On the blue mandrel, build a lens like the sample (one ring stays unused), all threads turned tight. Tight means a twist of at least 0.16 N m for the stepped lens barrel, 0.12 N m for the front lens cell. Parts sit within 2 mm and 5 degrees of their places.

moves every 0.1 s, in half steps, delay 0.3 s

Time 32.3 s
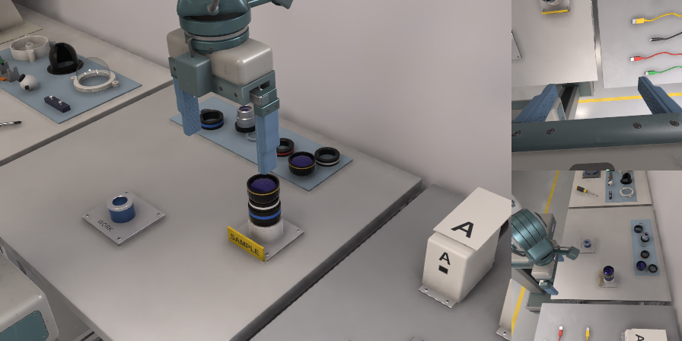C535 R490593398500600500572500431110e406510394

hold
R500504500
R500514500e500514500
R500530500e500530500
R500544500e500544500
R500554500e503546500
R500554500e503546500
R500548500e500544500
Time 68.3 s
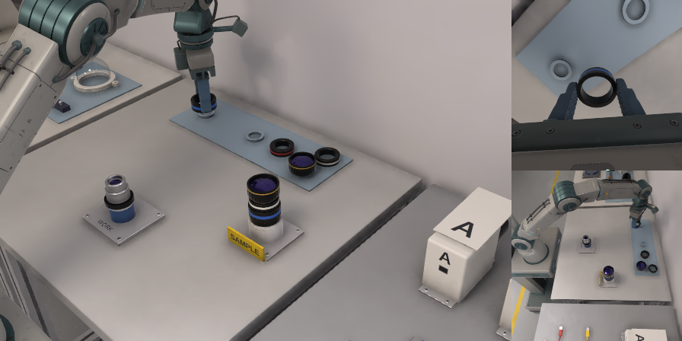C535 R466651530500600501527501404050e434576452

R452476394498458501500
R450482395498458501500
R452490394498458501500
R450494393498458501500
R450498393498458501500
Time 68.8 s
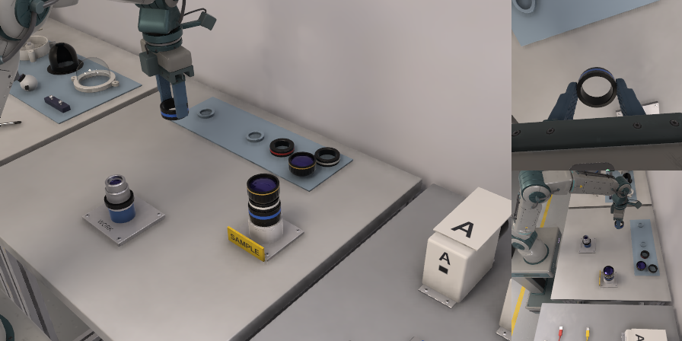C535 R454642505500600500560500420050e426556430

R450500393498458501500
R450506393500458500500
R454512397500458500500
R461514415498456501500
R472514440498460501500
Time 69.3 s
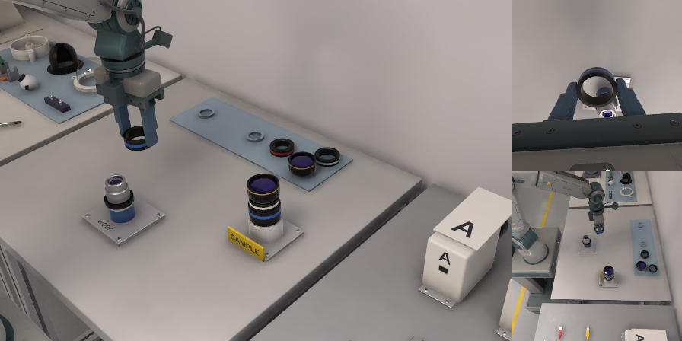C535 R442641478500600500585500447050e407544411

R486508468498474501500
hold
R502500499500498500500
hold
hold
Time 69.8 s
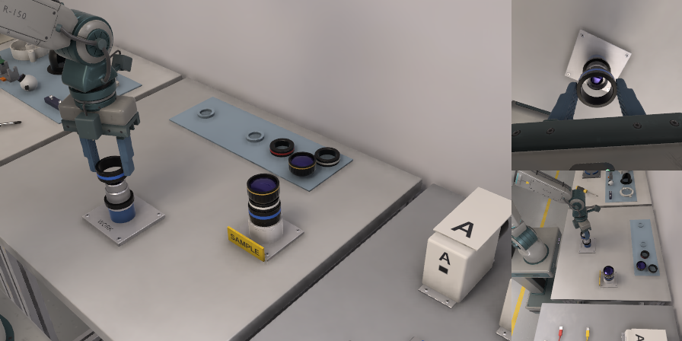C535 R435644462500600500597500474050e388540403

R500512500
R501526502
R500532503
R498530501
R497526500
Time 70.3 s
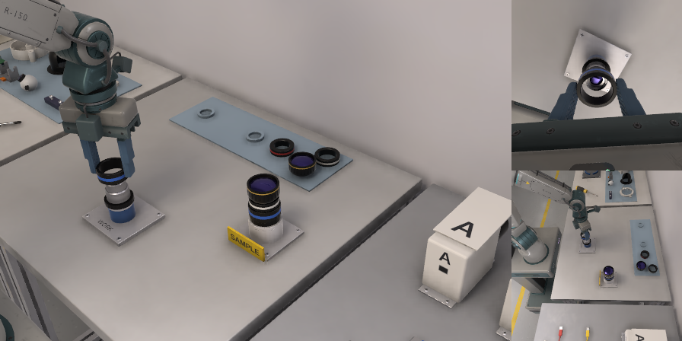C535 R435645462500600500597500475050e388540403

R500522500
R501520502
R500520500
R500520500
R500516500
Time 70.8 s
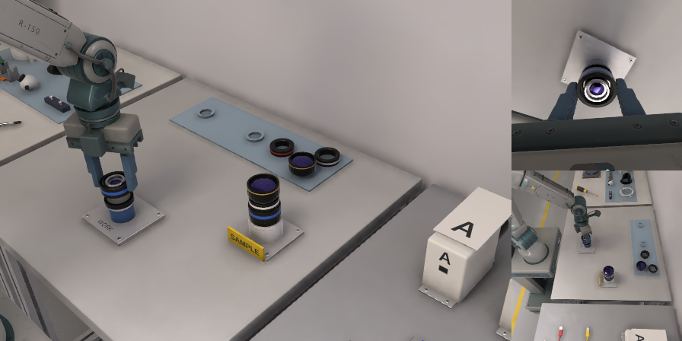C535 R435652462500600500597500475050e394541405

hold
hold
R500502500500500500510
hold
R500502500
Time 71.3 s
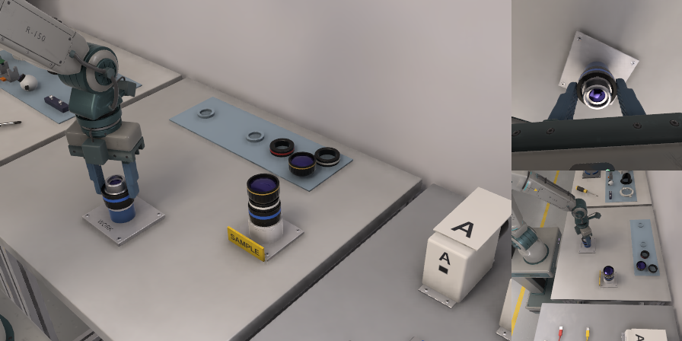C535 R435655462501600500597499475050e397541406

hold
R502494499
R502470499500502500500
R507444502
R537442516500504500500
R574460531
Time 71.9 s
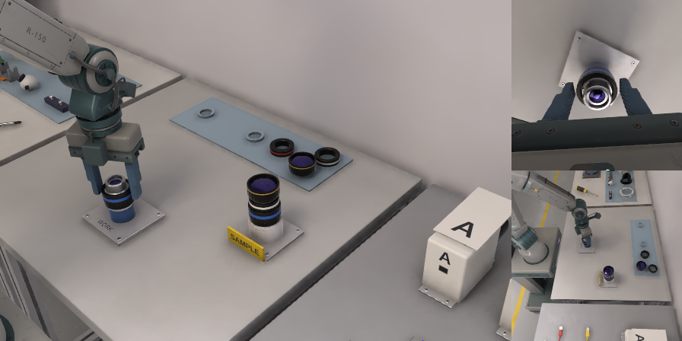C535 R435656462501600500597499475060e397541406

R602484539498504501500
R607496543e612526520
R609502544500504500500
R611506544
R609510544500504500500
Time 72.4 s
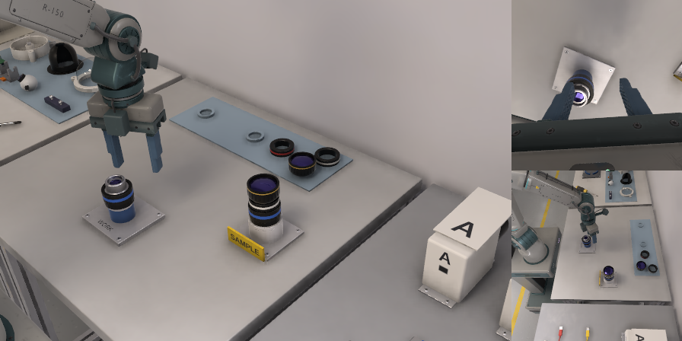C535 R447645467500600500596500472060e402542407

R606512544
R609514544502504499500
R610514543
R609516544500502497500
R607516543499504498500
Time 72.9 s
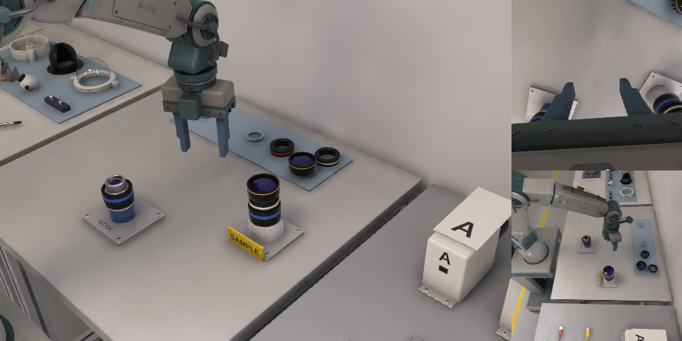C535 R474646478499600499595500469060e428552414

R606518544
R606518544502504499500
R609522544
R604522542502502499500
R586522537502502499500
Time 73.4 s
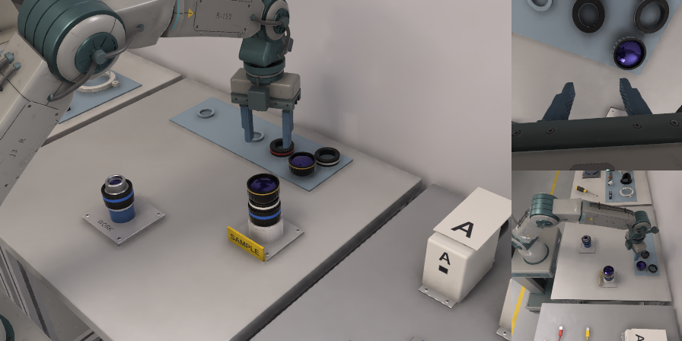C535 R502650489500600499594500467060e447569425

R562516526500504497500
R531508515
hold
hold
R500498500500500500500
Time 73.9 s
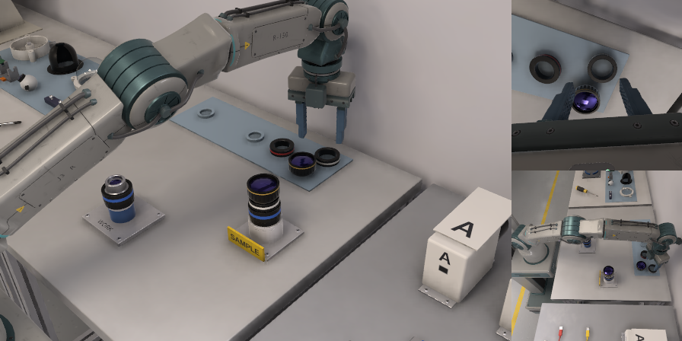C535 R525655499500600500593500464060e460595440

hold
hold
hold
R502518499
R504534499
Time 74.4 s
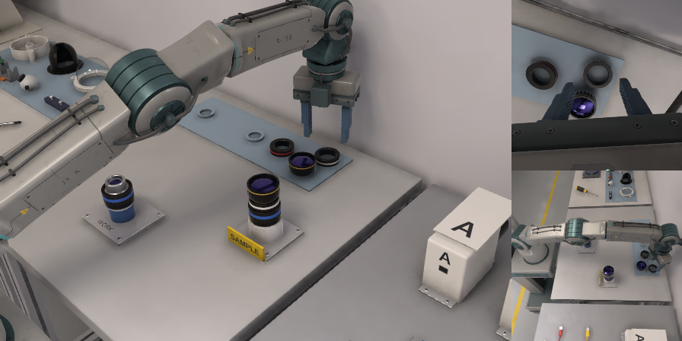C535 R526655500500600500593500464060e460598442

R503548497
R502548499500500500495
R500540500
R500528500
hold
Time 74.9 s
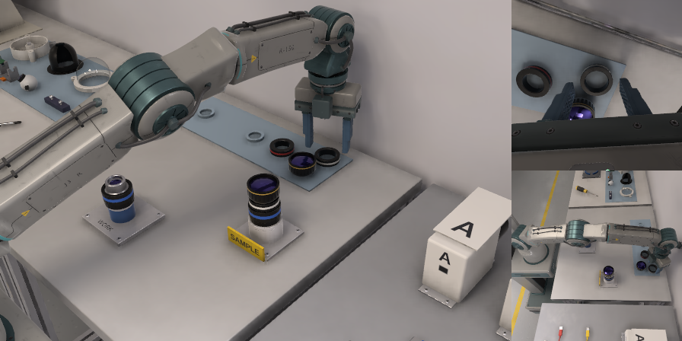C535 R527663499500600499593500464059e461599441

hold
hold
R500500500500500500495
hold
R500502500
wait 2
R500500500500500500495
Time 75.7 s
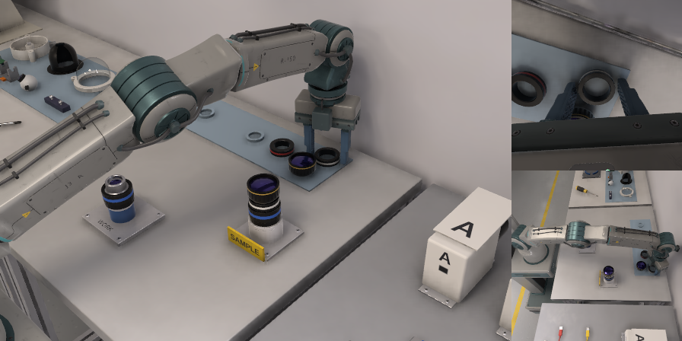C535 R527667499500600499593500464055e462600441

R500500500500500500495
R500500500500500500495
hold
hold
R500498500500500500495
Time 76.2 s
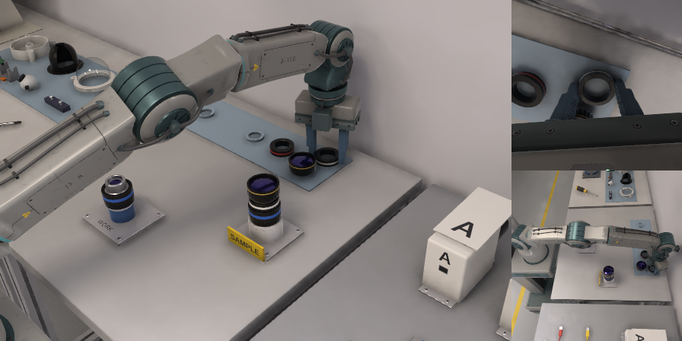C535 R527667499500600499593500464047e462600441

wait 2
R500500500
hold
R500496500500498500500
R496470498500486500500
R489440496500472500500
R464418486500466500500e484432463
R438418474500464500500e472400442
R415428465501464502500
R401444461501464502500
R394462459498464501500
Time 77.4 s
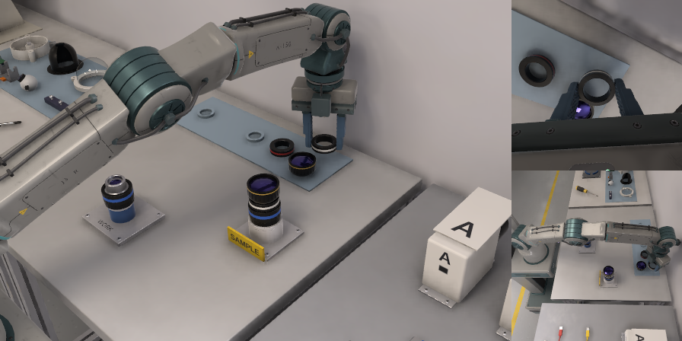C535 R524658498500600499598499478047e460594438

R391470456498464501500
R389476456500464503500
R387480454501464502500
R387486454501464502500
R387490454498466501500
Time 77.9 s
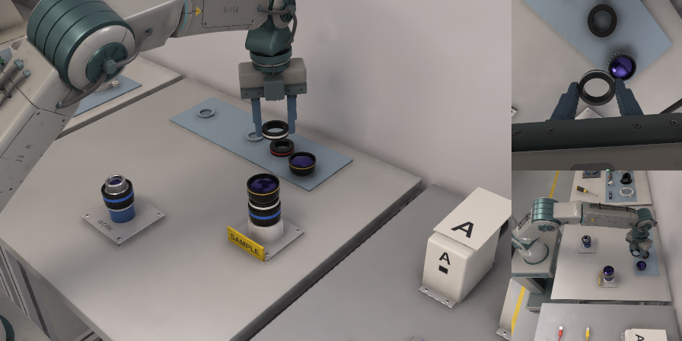C535 R500645489501600500600499510047e447567421

R389494456498466501500e421450457
R387496457500464503500
R389500456501464502500
R387504457501464502500
R387508457498464501500
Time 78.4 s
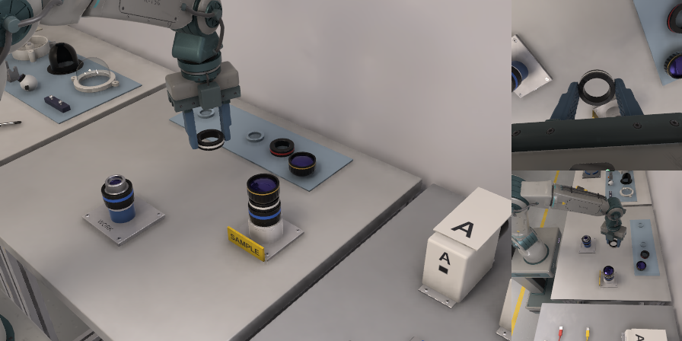C535 R472642477501600500592499540047e427550408

R391510456498464501500
R412512465498464501500
R435512474501466502500
R466508487501478502500
hold
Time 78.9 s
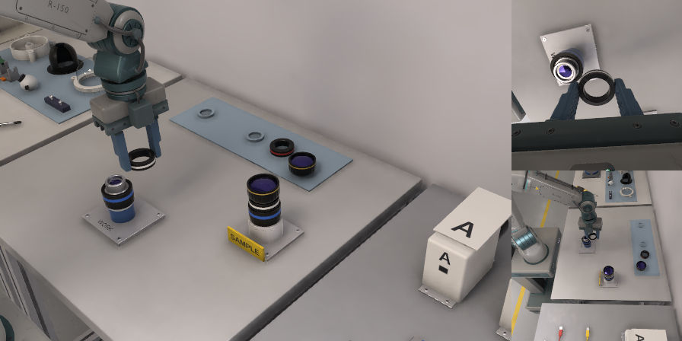C535 R444643465501600500575499566047e399541403

hold
hold
hold
R500506500499500498500
R498514501497500497500
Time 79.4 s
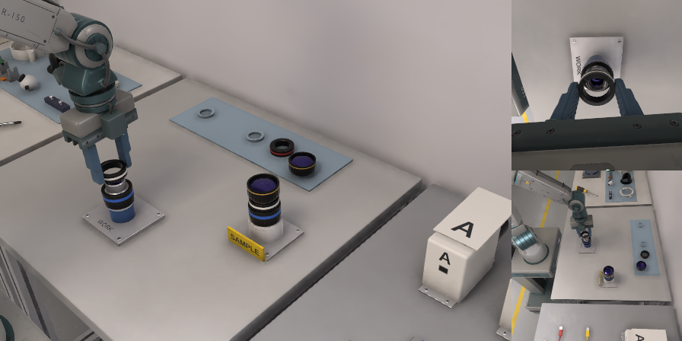C535 R435645462500600500563499577047e387540404

R498518501497500497500
R500518500
R500518500
R500518500
R500518500
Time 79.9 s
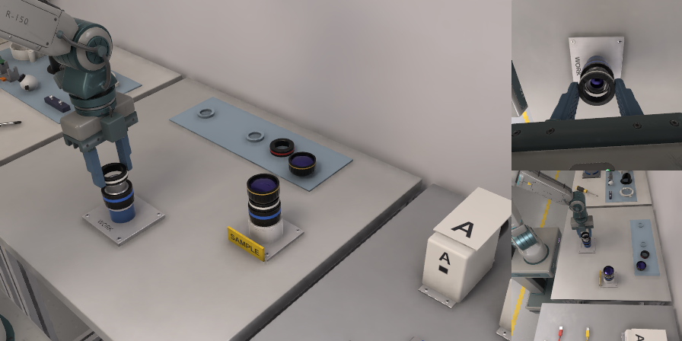C535 R435647462502600499563500577047e389540404

R500514500
R500508500
R500502500500500500500
R500502500
hold
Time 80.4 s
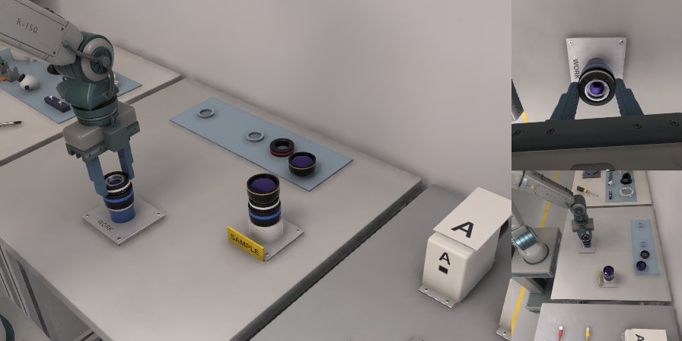C535 R435652462502600499563499577047e394541404

hold
R500502500500500500517
hold
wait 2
R503486500
R510462502
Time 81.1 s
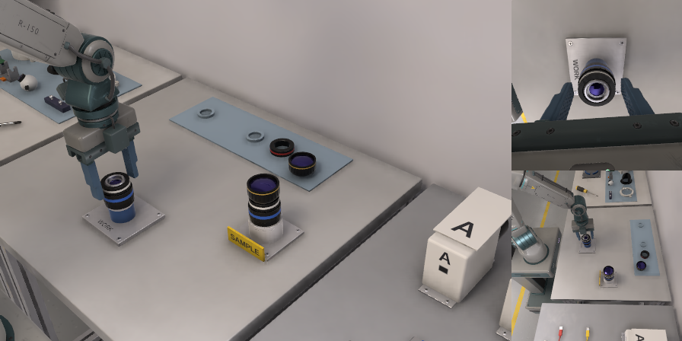C535 R435652462502600499563499577064e395541404

R533454511
R568468524
R597488533
R608500537e638530495
R605504537
R605508537
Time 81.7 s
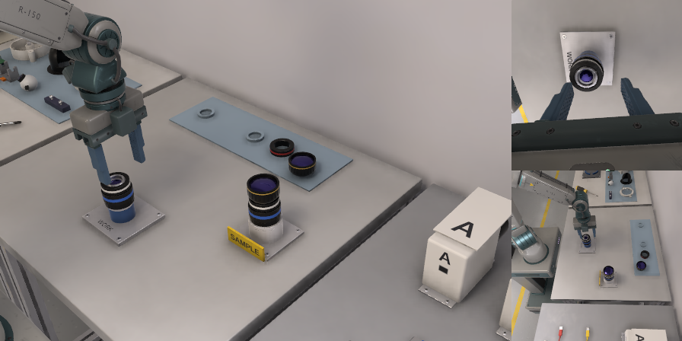C535 R439645464502600499563499577064e397541404

R605512537500500500500
R603514538
R604516535
R602516536503500500500
R602516536
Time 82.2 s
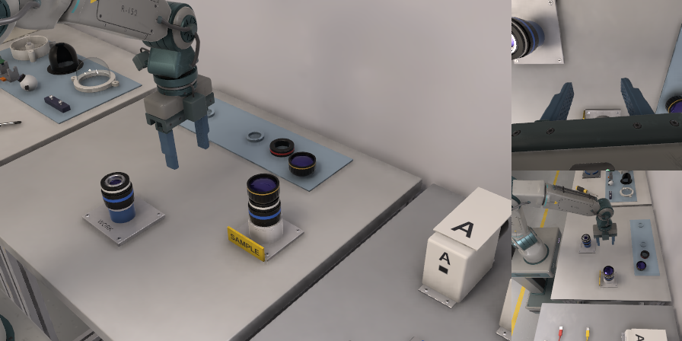C535 R468646474501600499563500577064e427550405

R605518537
R602520536
R601522538
R590522531
R572520526500500500500
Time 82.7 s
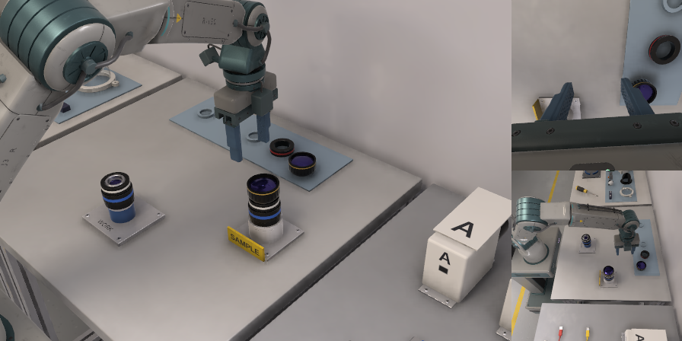C535 R494650483500600500563500577064e447565413

R546514516
hold
hold
hold
hold
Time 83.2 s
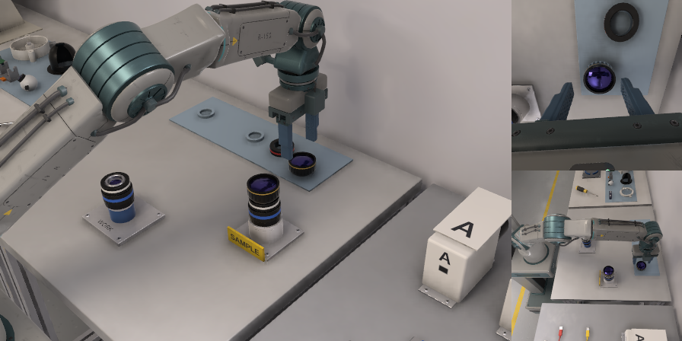C535 R514655490500600500563500577064e459582424

R500514500
R498530501
R498544501
R498544501500500500494
R499534498
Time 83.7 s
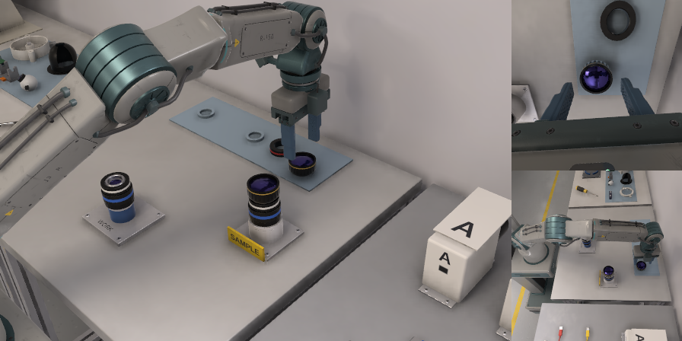C535 R514656490500600500563500577064e459582424

R500524500
R500512500
hold
hold
R500498500500500500494
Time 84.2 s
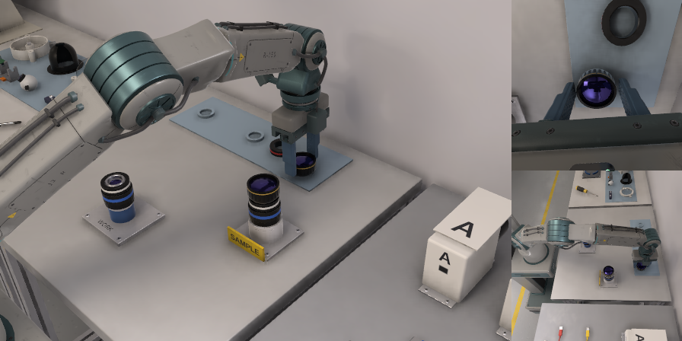C535 R514665490500600500563500577058e461585424

R500500500
R500502500500500500494
hold
hold
hold
